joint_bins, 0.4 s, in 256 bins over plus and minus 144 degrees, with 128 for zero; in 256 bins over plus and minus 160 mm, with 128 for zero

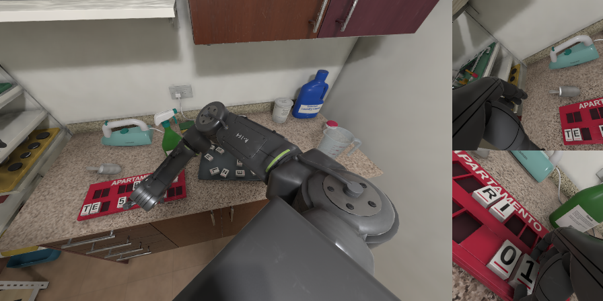R joints 83 12 -122 95 45 -78 128, 505 -42 929, 0 0 -100, 89 -46 0, 23, tips 13 15 91, 14 63 91, 5 38 52, -8 36 47, -18 35 43. L joints 132 43 -115 105 88 -68 62, 547 166 1295, 0 0 -100, -100 0 0, 81, tips 13 10 103, 18 -89 104, 3 -90 105, -11 -90 102, -24 -88 86. Torso joints 856. Base. Head -41 48. Camera 114 -51 1524, 50 -44 -75, -66 -75 0

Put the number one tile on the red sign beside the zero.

127 127 127 127 128 129 128 24 128 128 128 128 128 128 128 128 128 128 128 128 128 128 128 128 128 128 128 128 128 128 255 128 128 128 128 128 128 128 128 128 128 128 128 128 128 128 129 128 128 128 128 128
